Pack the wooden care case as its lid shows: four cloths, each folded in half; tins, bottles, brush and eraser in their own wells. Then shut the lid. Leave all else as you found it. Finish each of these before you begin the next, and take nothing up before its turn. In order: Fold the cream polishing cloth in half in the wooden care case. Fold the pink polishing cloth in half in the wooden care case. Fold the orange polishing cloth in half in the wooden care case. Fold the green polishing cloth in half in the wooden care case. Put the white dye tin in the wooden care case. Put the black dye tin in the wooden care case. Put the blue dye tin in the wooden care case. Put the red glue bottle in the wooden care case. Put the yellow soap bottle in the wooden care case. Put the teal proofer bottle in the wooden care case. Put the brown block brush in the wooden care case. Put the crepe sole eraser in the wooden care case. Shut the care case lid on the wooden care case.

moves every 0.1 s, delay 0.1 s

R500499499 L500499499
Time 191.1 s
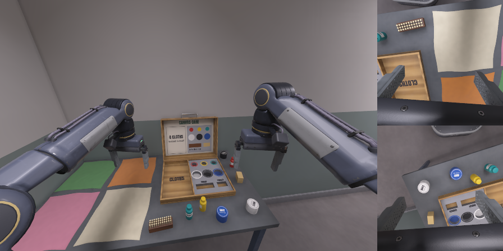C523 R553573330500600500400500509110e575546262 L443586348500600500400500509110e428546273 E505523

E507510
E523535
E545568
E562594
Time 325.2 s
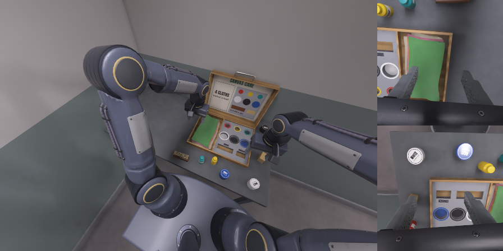C554 R573633304501600499405501531074e586535238 L507637355500600501409499542069e462536307 E525554

E403480
E404481
E428486
hold
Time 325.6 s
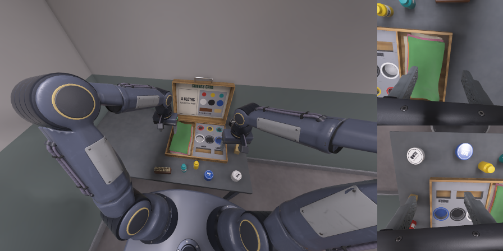C550 R544634324501600500400501497074e578536266 L465639349500600501400499509069e438537289 E505550

hold
hold
hold
hold
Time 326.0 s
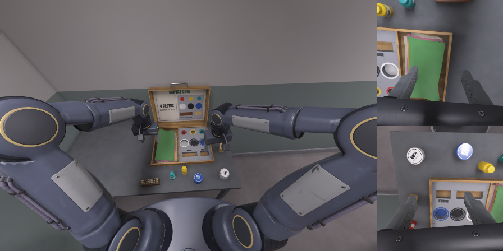C549 R530635329501600500401501483074e572537276 L448639343499600501400499495069e430538280 E497549

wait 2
R502501498500498500500
R504502497500496500500
R507504495500494500500
R509506494500492500500
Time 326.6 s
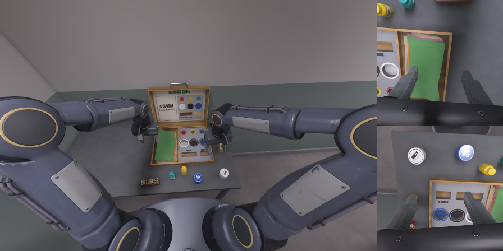C549 R531636329501600500402501479074e572537276 L448639343499600501400499495069e430538279 E497549

R511508492500490500500
R512510492500488501500
R513513491500486501500
R513515491500485500500
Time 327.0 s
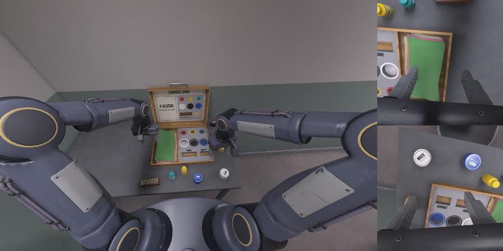C549 R536640326500600500407500464074e574537274 L448639343499600501400499495069e430538279 E497549

R513516490500485500500
R513517491500485500500
R513518492501485500500
R512519492501486500500
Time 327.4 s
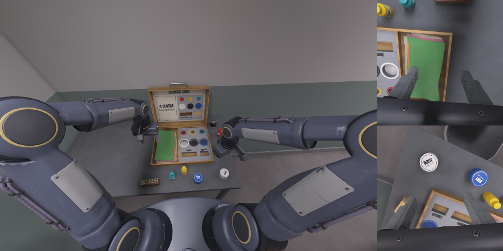C549 R541647323500600500417500444074e575537274 L448639343499600501400499495069e430538280 E497549

R511519492500485500500
R511520493500485500500
R510522493500485500500
R510523493500485500500
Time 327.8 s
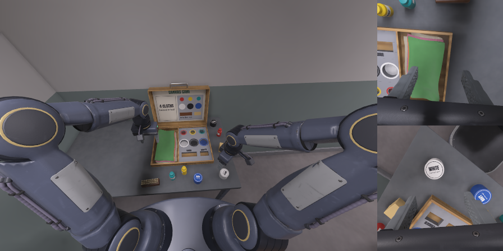C549 R546656320500600500431500428074e577538277 L448639343499600501400499495069e430538280 E497549

R508523494500486500500
R507523494500487500500
R506520496500489500500
R505517497501491500500
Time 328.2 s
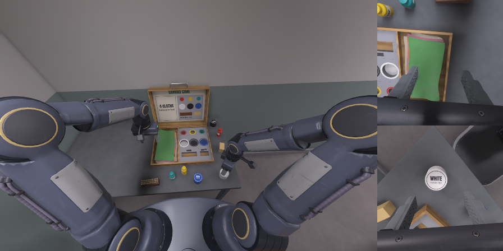C549 R549666318499600500447499415074e578541284 L448639343499600501400499495069e430538279 E497549

R504513497501493500500
R502509497500496500500
R501504498500498499500
R500501499
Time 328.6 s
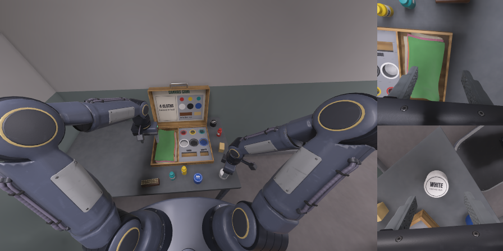C549 R551671317499600500455499411074e578544289 L448639343499600501400499495069e430538279 E497549

hold
hold
R501503500
R501507501
R501512502
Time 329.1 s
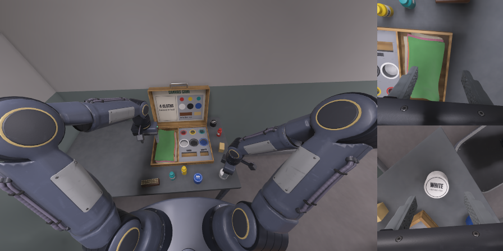C549 R551672317500600500455500411074e577544291 L448639343499600501400499495069e430538279 E497549

R502515502500500501496
R502518502
R501519501500500500494
R500519500
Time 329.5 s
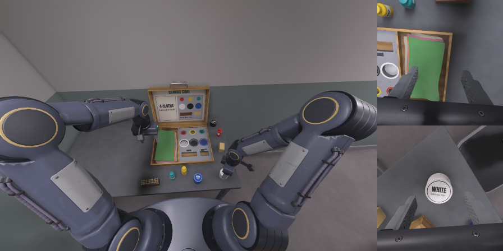C549 R552678318499600500455499411074e576548297 L448639343499600501400499495069e430538279 E497549

R500517499
R500516499
R500514499
R500510500
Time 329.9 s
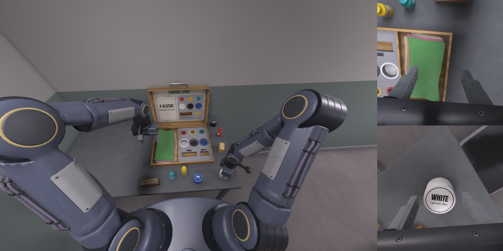C549 R552686318500600500455499411068e572552306 L448639343499600501400499495069e430538279 E497549

R500506499501500500497
R500503499
hold
hold
